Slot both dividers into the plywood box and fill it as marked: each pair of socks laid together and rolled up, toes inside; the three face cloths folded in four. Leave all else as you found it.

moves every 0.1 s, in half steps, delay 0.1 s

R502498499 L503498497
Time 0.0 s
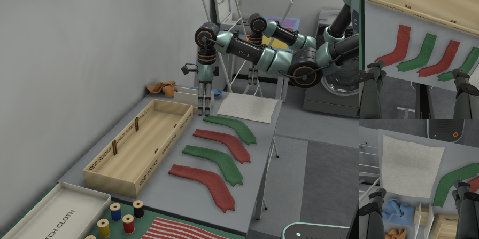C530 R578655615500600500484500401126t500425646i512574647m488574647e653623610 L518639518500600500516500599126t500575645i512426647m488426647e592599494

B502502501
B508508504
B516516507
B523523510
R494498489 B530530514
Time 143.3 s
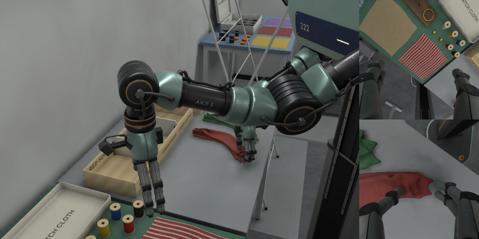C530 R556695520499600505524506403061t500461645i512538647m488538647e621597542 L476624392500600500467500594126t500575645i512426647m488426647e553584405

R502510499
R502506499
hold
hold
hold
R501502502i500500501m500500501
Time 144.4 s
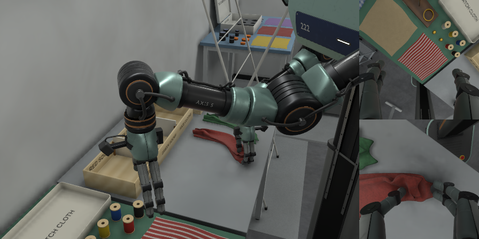C530 R555698521499600505524506403049t500467645i512534646m488534646e620598542 L477624391500600500467500594126t500575645i512426647m488426647e553584405

R502500509t500504499i500495500m500495500
R502500509503500500500t500506499i500494500m500494500
R502500509t500503500
R501500507t500505500i500495500m500495500
R501500507503500500500t500503500i500497500m500497500
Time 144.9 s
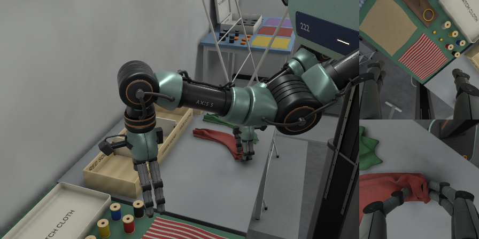C530 R555698523498600507524507403034t500475644i512526645m488526645e619597544 L477624392500600500467500594126t500575645i512426647m488426647e553584405

R501500507t500504500i500496500m500495500
R499500506m500497500
R499500506501500502500t500504500i500496500m500496500
R501498507504500502500t500502500
R501498507t500504500i500496500m500496500
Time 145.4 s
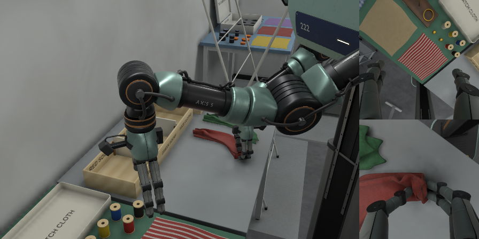C530 R554698524498600508524509403024t500480644i512521645m488521645e618597544 L476624392500600500467500594126t500575645i512426647m488426647e553584405

R501500504t500502500m500498500
R501500504503500500500t500504500i500496500m500496500
R501498504t500501502i500498501m500498501
R501498504501500502500i500498501m500498501
R501498504501500502500t500502501i500497501m500498501
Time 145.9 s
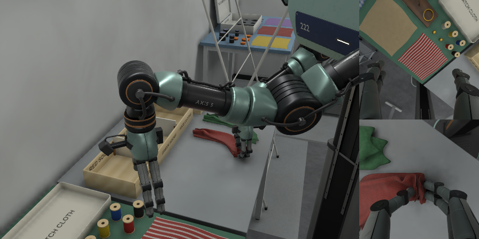C530 R554698526498599511524511404016t500484645i512517646m488517646e618597544 L476624392500600500467500594126t500575645i512426647m488426647e553584405

R501500504t500504501i500496501m500496501
R500500503503500500500t500504500i500496500m500496500
Rt500505500i500495500m500495500
Rt500505500i500495500m500495500
Rt500505500i500495500m500495500
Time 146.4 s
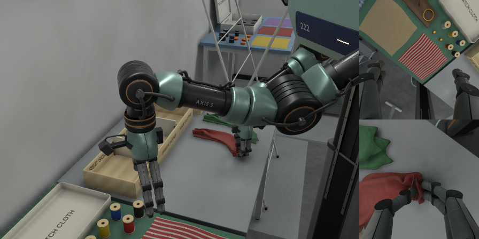C530 R554698527497599512524513404006t500489646i512511647m488512647e618597544 L477624392500600500467500594126t500575645i512426647m488426647e553584405

Rt500505500i500495500m500495500
Rt500506500i500494500m500494500
Rt500501499i500494499m500494499
Ri500493499m500493499
Ri500492499m500492499
Rt500502499i500493499
Rt500506498i500496498m500496498
Rt500511496i500494496m500494496
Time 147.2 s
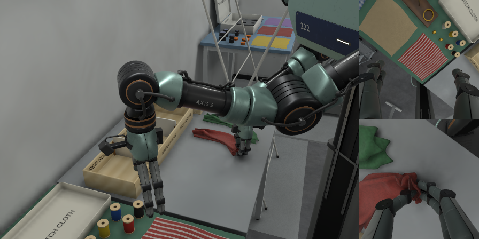C530 R554697527497599512524513404001t500487647i512505648m488505648e618597544 L477624391500600500467500594126t500575645i512426647m488426647e553584405

R503500503494500499500t500514494i500492495m500492495
R503496503487500497500t500513495i500491496
R501490507481500495500
R498484510471500493500
R499482511465500492500
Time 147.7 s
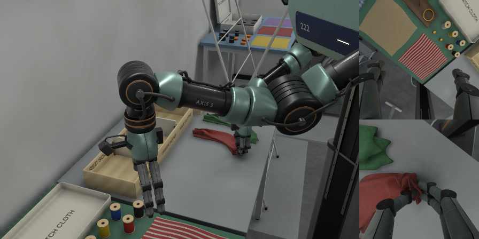C530 R554696528500600498524498403000t500489646i512506648m488506647e614594556 L477624392500600500467500594126t500575645i512426647m488426647e553584405

R500482513464500491500
R499484511467500491500m500491496
R499486511468500493500
R499488511468500493500
R500490513468500493500
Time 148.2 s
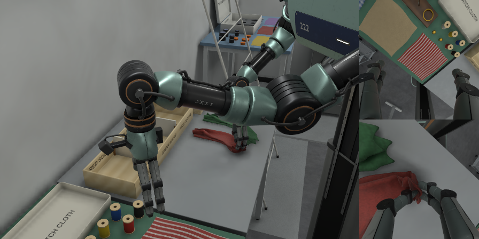C530 R553692530507595471523470407000t500490646i512506648m488506647e605585572 L476624392500600500467500594126t500575645i512426647m488426647e553584405

R500492513471500493500
R497492513471500493500
R497492513471500493500
R497494513471502493500
R499498514471502493500
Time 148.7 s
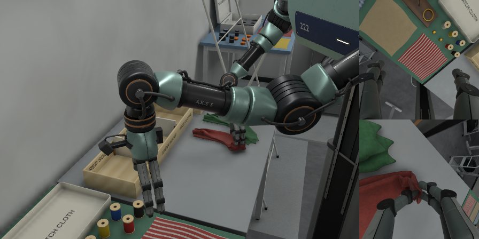C530 R552690534514583446520445419000t500490646i512506648m488507647e596581578 L476624392500600500467500594126t500575645i512426647m488426647e553584405

R497502518468500493500
R498504520468500493500
R497504521468500493500
R497506518474498493500
R497506513481500495500
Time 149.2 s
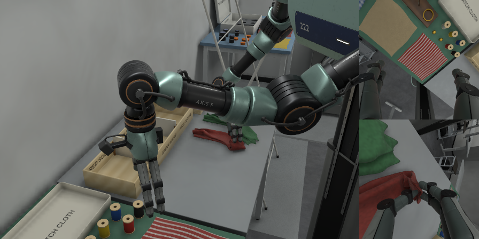C530 R551691539518563425515422439000t500490646i512506648m488507648e588589574 L476624392500600500467500594126t500575645i512426647m488426647e553584405

R501506507490500498500
R503508503
R501510502
R501508502500500500500
R503504500
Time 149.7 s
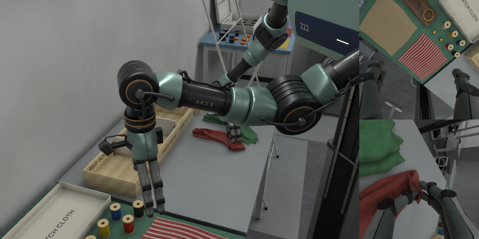C530 R550694540519557420514418444000t500490646i512506648m488507648e582596568 L477624392500600500467500594126t500575645i512426647m488426647e553584405

hold
hold
hold
hold
R503498500504500502500
R503498500507500502500t500508497i500492496m500492497
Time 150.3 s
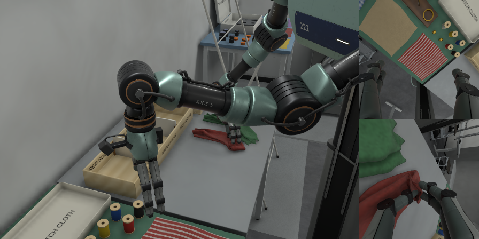C530 R551694540519558421514419444000t500490646i512506648m488507648e582595568 L476624392500600500467500594126t500575645i512426647m488426647e553584405

R503498500513500503500t500510496i500490496m500491496
R502498499517500504500t500508497i500492496m500492497
R503498497522500505500t500510496i500490496m500491496
R503498497526500507500
R503496497528500508500t500508497i500493497m500493497
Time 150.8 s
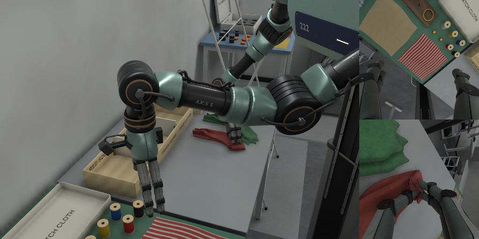C530 R551694541517572433517431430000t500490646i512506648m488507648e589589574 L476624392500600500467500594126t500575645i512426647m488426647e553584405

R503496497529500507500t500502499i500499498m500499498
R503498497529500507500t500499500i500503499m500503499
R503498497530500509500i500503498
R503498497528500508500t500498499i500504498m500503499
R502498496526500507500t500497499i500504499m500504499
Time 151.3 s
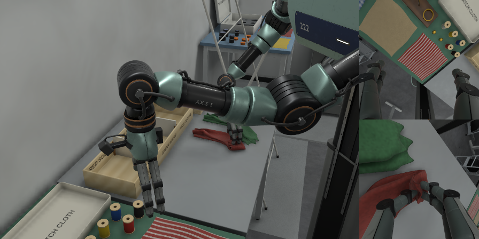C530 R551694541512587453521451415004t500489646i512510647m488510647e593583578 L476624392500600500467500594126t500575645i512426647m488426647e553584405

R502498499524500506500
R502498499521500506500t500497500i500503500m500503500
R503498500519502505500i500501501
R502498499519502505500t500497501i500503501m500503501
R503500500519500505500t500498500
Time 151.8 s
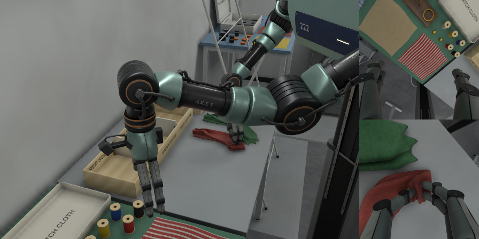C530 R550695541506596473523473406012t500485645i512514647m488514646e598581577 L476624392500600500467500594126t500575645i512426647m488426647e553584405

R503500500519500505500t500496500i500504500m500504500
R503498500519500505500
R503498500519500505500t500497500i500504500m500503500
R503500497519500505500t500498500i500503500
R502500496521498506500t500498500i500504500m500503500
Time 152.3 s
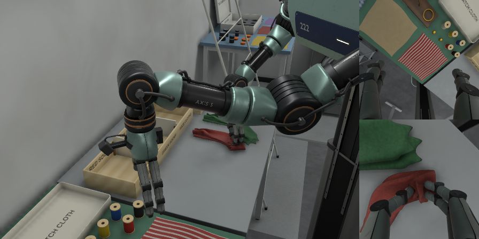C530 R550695542502600491523491403021t500480646i512519647m488518646e604584573 L476624392500600500467500594126t500575645i512426647m488426647e553584405

R503498497526498507500t500498500m500502500
R503496495530500509500t500498500i500503500m500503500
R502496493533500509500i500503500
R502494493536500509500t500498500m500503500
R503494495536500509500
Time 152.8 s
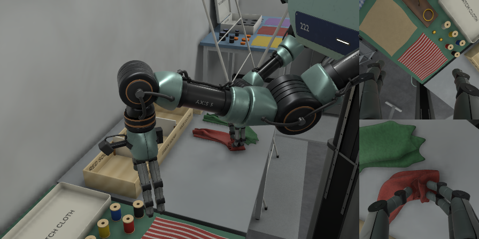C530 R550694541495598519524520405027t500478646i512523647m488521646e614593557 L477624392500600500467500594126t500575645i512426647m488426647e553584405

R503494495533500509500
R503496495525500505500m500502501
R503496497517500504500
R502498499510500502500
Ri500499500m500499500
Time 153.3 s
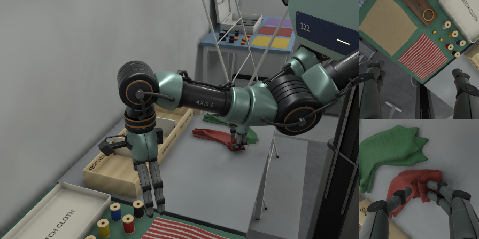C530 R551693541491592538522539411030t500477646i512524647m488524647e619597544 L476624391500600500467500594126t500575645i512426647m488426647e553584405

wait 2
R503498500i500499500m500499500
hold
R503498500501500502500i500499500
R502498499507500502500
R503498495515500503500t500501500i500499500m500499500
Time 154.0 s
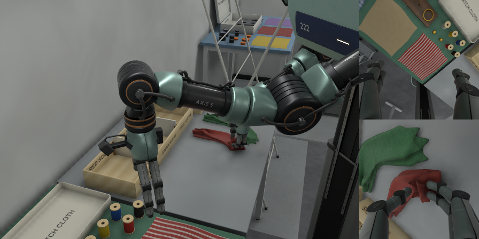C530 R550693541490591541522542412028t500477646i512522646m488522647e620598541 L476624392500600500467500594126t500575645i512426647m488426647e553584405

R504496492524500506500i500499500
R505494491529500507500t500502500m500498500
R504494489533500509500t500505499i500497500m500496499
R504496489533500509500t500501500i500499500m500499500
R504498489528500508500t500504499i500497499m500496499
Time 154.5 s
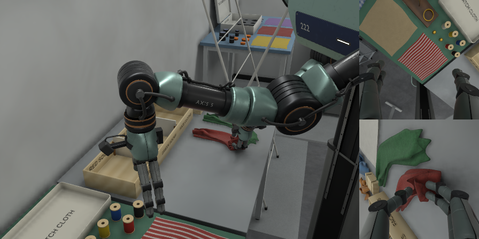C530 R551692539485576563518565426022t500480645i512520646m488519646e622601523 L477624391500600500467500594126t500575645i512426647m488426647e553584405

R504498492519500505500t500501500i500499500m500499500
R502498496510500502500t500504499i500497499m500497499
Rt500499501i500500501m500500501
Ri500500501
hold
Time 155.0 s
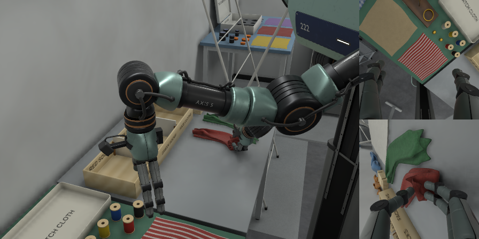C530 R551691538483570570517572432019t500482645i512518646m488517646e621602518 L476624392500600500467500594126t500575645i512426647m488426647e553584405

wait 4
Rt500501500i500499500m500499500
hold
R503498497497500500500t500505499i500496499m500496499
R503496495494500499500t500503500i500497500m500498500
R503496495492500499500t500504499i500497499m500497499
R502498496490500498500t500506498i500495499m500494499
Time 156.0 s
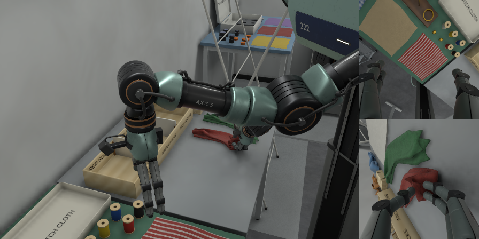C530 R552691537484572567517569430013t500485645i512515646m488515647e622601518 L476624392500600500467500594126t500575645i512426647m488426647e553584405

R500498500487500497500t500508497i500494498m500493498
R501498502482500497500m500494498
R501500504478500495500t500505499i500496499m500495499
R501502504474500493500m500497499
R501502504470500491500i500497500
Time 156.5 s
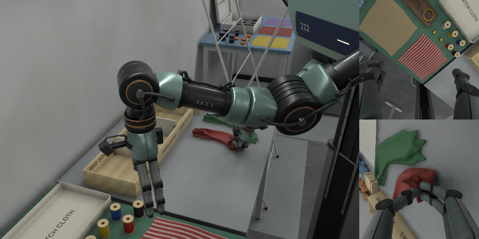C530 R551692537487584553520554418000t500493643i512509645m488507645e623600528 L477624392500600500467500594126t500575645i512426647m488426647e553584405

R501502507468500493500m500498500
R499502506468500493500t500500501i500499500m500499500
R501502504468500493500t500499501i500501501m500500501
R501502504468500493500t500498501
R501502504468500493500
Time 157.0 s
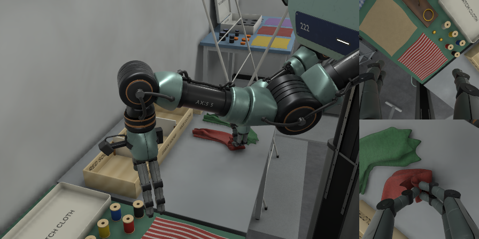C530 R551693538493596526523527406000t500492644i512508646m488507646e618595549 L477624392500600500467500594126t500575645i512426647m488426647e553584405

R501502504468500493500
R499502506467500491500t500499501m500501501
R502504506465500490500t500499501i500501501
R502504506464500491500
R501502504465500492500
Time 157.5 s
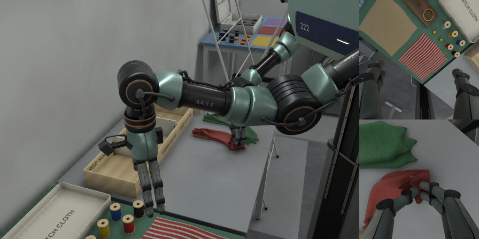C530 R551694539501600495524495403001t500491645i512509647m488508647e607587569 L476624392500600500467500594126t500575645i512426647m488426647e553584405

R501502504468500493500
R500502503474500493500m500499500
R501502502478500495500
R501500502485500497500
R501500502490500498500
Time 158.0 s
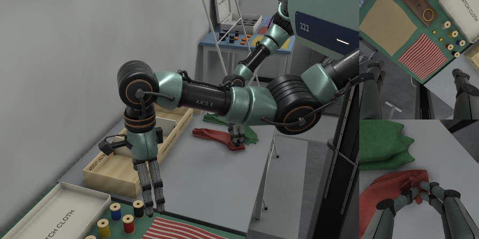C530 R551695539506596473523472407001t500491645i512510647m488508647e599582576 L476624392500600500467500594126t500575645i512426647m488426647e553584405

R502500499494500499500i500499500
hold
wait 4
R503500497
hold
hold
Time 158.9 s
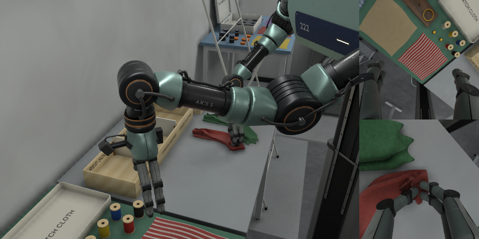C530 R551695539507595470523470407001t500491645i512509647m488508647e599583576 L476624392500600500467500594126t500575645i512426647m488426647e553584405

hold
R503498497495500497500
R502500499486500496500
R501500502478500495500
R503500503474500493500
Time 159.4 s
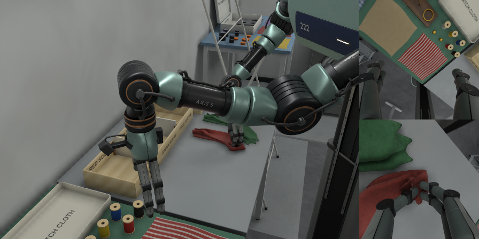C530 R551695539509592462522460411000t500491645i512509647m488508647e597583577 L476624392500600500467500594126t500575645i512426647m488426647e553584405

R501500502471500493500i500501500m500501500
R503500500471500493500t500497501i500503500m500503500
R503500500475500495500t500495501i500504500m500505500
R503498497485500497500
R502498496493500498500t500494501i500503500m500504500
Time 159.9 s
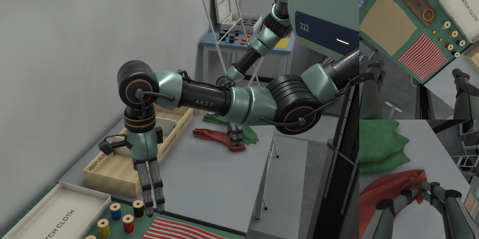C530 R551695539514580442519440422006t500489645i512512647m488512647e592586576 L476624392500600500467500594126t500575645i512426647m488426647e553584405

Rt500493501i500503500m500503500
R502498496501500502500t500492501i500503500m500503500
R503496495504500502500t500491501i500503500m500503500
R503496495507500502500t500491501i500503500m500503500
R503498495507500502500t500490501i500504500m500504500
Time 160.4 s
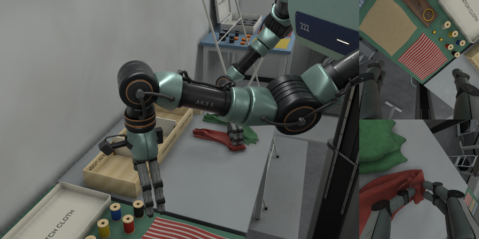C530 R551694538514581443519441421017t500482645i512516647m488516647e593585576 L477624392500600500467500594126t500575645i512426647m488426647e553584405

R503498495510500502500t500491501
R503498495510500502500t500491501i500504500m500504500
R505498496510500502500t500492501
R505500496510500502500t500491501i500503500m500503500
R503500495513500503500
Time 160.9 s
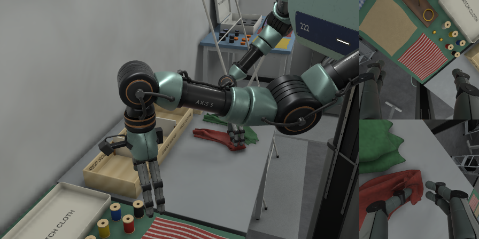C530 R551694537512585449520448417027t500476645i512521647m488520647e594584577 L476624392500600500467500594126t500575645i512426647m488426647e553584405

R503500495515500503500t500492502i500502500m500502500
R505502493518500506500i500502500m500502500
R505504493521500506500t500493502i500502500m500502500
R505504493522500505500
R505504493524500506500t500493502i500502500m500502500
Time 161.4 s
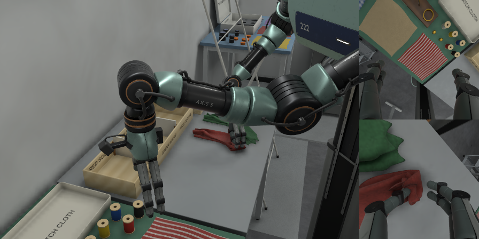C530 R552694535509592463522462410032t500474645i512523647m488523647e598583576 L477624392500600500467500594126t500575645i512426647m488426647e553584405

R503504495524500506500i500501500
R503504495525500505500
R503506495525502505500t500494501
R503506495526502507500i500501500
R503506495528500508500
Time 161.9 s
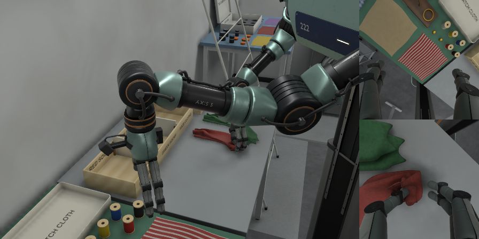C530 R552696534503599487524486404037t500471646i512525647m488525647e606588568 L476624392500600500467500594126t500575645i512426647m488426647e553584405

R502508496530500509500t500496501
R502506496528500508500t500497501
R502506496525500508500t500498501
R500504497519500505500t500499500
R502502499513502503500t500501500
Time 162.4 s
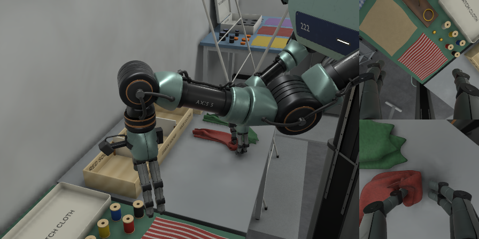C530 R552697534498599510524510404039t500469646i512525647m488525647e614595554 L477624392500600500467500594126t500575645i512426647m488426647e553584405

R500502500507502502500t500502500
R501502502
R501502502501500502500t500503500
hold
Rt500502499
R500502503t500505498i500497499m500497499
R501502504503500500500t500505500i500496500m500497500
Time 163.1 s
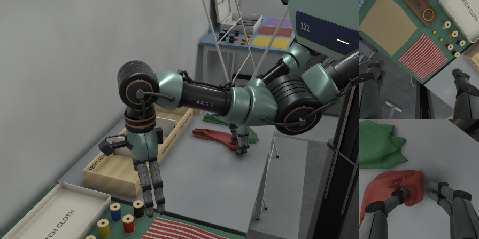C530 R552697534497599512524513404036t500472646i512525647m488525647e615595552 L477624392500600500467500594126t500575645i512426647m488426647e553584405

R499502506504500502500t500503500i500498500m500498500
R499500506t500505499i500496500m500496500
R499500506504500502500t500508498i500494499m500494499
R499500506501500502500t500505499i500496499m500496499
R499498506494500499500t500506499i500495499m500495499
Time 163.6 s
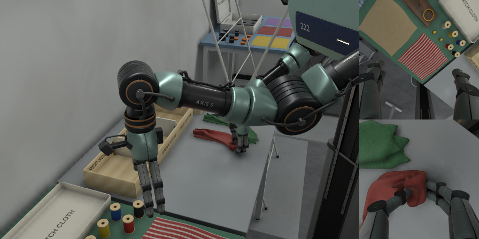C530 R552698535496599515524515404021t500481644i512519646m488519646e615595552 L477624392500600500467500594126t500575645i512426647m488426647e553584405

R499496506487500497500t500505499i500496499m500495499
R499496506481500495500t500505499i500496499
R502494506472500495500t500504499i500496499m500496499
R502494506468500493500i500496500m500497500
R499494506468500493500t500503500m500497500
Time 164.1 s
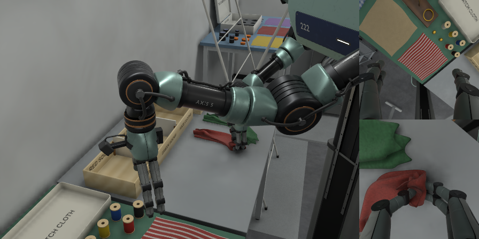C530 R552697536500600497524497403010t500487643i512514645m488513645e608589566 L476624392500600500467500594126t500575645i512426647m488426647e553584405

R499494506470500491500i500497500
R502494506470500491500t500503500m500497500
R501496504471500493500t500502500m500498500
R501496504472500495500t500500501i500499500m500499500
R500496503478500495500t500499501m500500501
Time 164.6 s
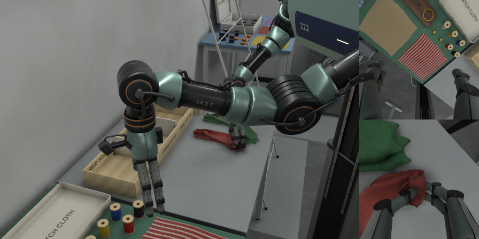C530 R551696537508595470523469408005t500489643i512512645m488511645e599583576 L476624392500600500467500594126t500575645i512426647m488426647e553584405

R501496502485500497500t500498501i500500501m500501501
R502498499492500499500
hold
hold
Rt500499501
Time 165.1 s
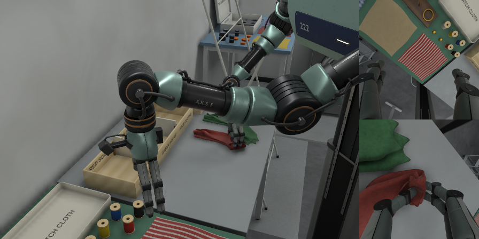C530 R551695538509591460522459411008t500488644i512513646m488512646e597583576 L476624392500600500467500594126t500575645i512426647m488426647e553584405

hold
R503498500506500501500t500498501i500501500m500501500
R502500499511500501500t500499500i500500501
R503500497517500504500
R503500497524500506500t500501501i500497500m500498501
R503500497526500507500t500502500i500497499m500498500
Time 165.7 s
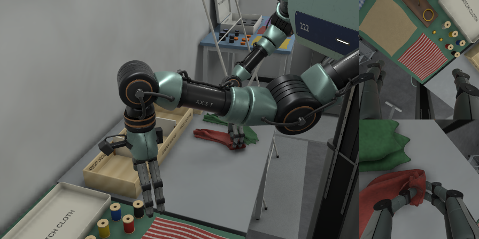C530 R551696538508594467523466409009t500487645i512513647m488513646e599583576 L476624392500600500467500594126t500575645i512426647m488426647e553584405

R503502497524500506500t500506498i500495497m500495498
R502502499519500505500t500508497i500493497m500493497
R502500499514500504500
R502500499507500502500
hold
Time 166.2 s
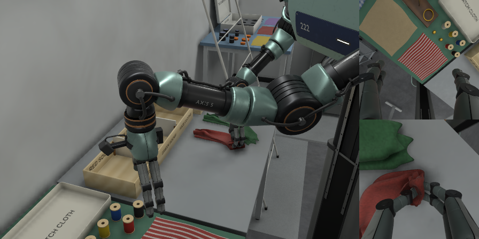C530 R551696538503599486524486404001t500492644i512510645m488509645e604586571 L477624392500600500467500594126t500575645i512426647m488426647e553584405

hold
hold
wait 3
R503496500497500500500
R503494503492500499500t500505498
R499492506483500496500
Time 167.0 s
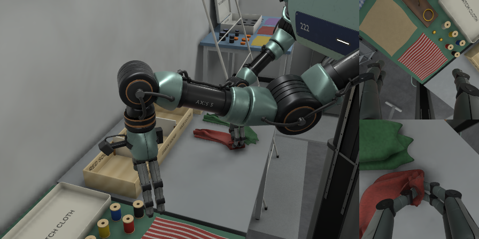C530 R551696538503599484524484404000t500492644i512510646m488509645e604585572 L476624392500600500467500594126t500575645i512426647m488426647e553584405

R501488507478500495500
R499488508474500493500
R500488510474500493500
R498488510471500493500m500496499
R499490511468500493500
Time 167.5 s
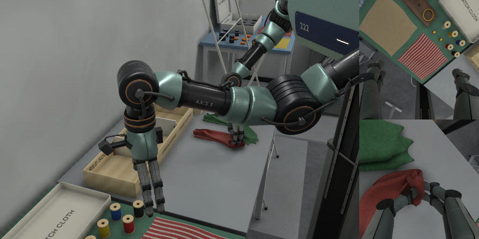C530 R551693540509593464522463410000t500492644i512510646m488509645e597581578 L476624392500600500467500594126t500575645i512426647m488426647e553584405

R499490514465500492500
R497492515465500492500
R497494515467500491500t500503499i500496499m500497499
R499494514468500493500
R497496513472500495500
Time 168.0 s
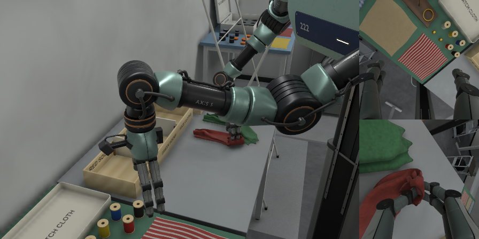C530 R550691544516574435518433428000t500492644i512509646m488509646e588584578 L476624392500600500467500594126t500575645i512426647m488426647e553584405

R497500513475500495500t500502499
R499502514478500495500i500497499m500498499
R499502514481500495500t500501500
R499502511485500494500i500498500m500499500
R499504508489500496500t500501500
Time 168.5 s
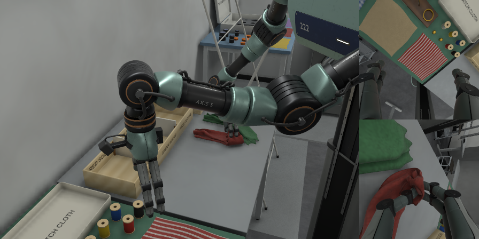C530 R549691547519560422514420442000t500492644i512509646m488509646e582592572 L476624392500600500467500594126t500575645i512426647m488426647e553584405

R501506504t500501500
R503506500
R503504500t500500501i500499499m500499500
R503504500
R503502500
